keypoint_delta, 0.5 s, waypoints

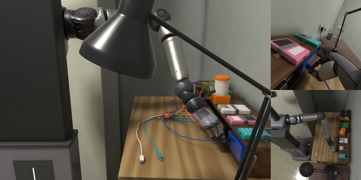R 269 343 635, 53 85 -9, 1 -11 -99, 1, tips 15 31 104, 13 50 106, 6 38 53, -8 36 47. Base. Camera 392, 0 28 96, 100 1 0

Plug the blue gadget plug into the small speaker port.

R486474509500501510500498490t499493500i500505499m500501502r500499503 B500500500
